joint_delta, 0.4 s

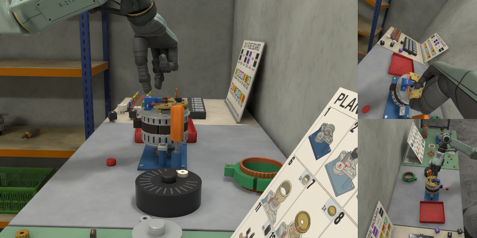R joints 38 16 94 36 -95 -66, 557 -210 206, 3 -1 -100, 80 59 1, 17, tips 20 31 149, 20 81 150, 8 53 90, -13 48 80. Torso joints 817. Base. Camera 238 -950 323, 45 86 -25, 89 -46 2

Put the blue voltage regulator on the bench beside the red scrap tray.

R457535451519431410501t500500500i500501500m500500500r500500501
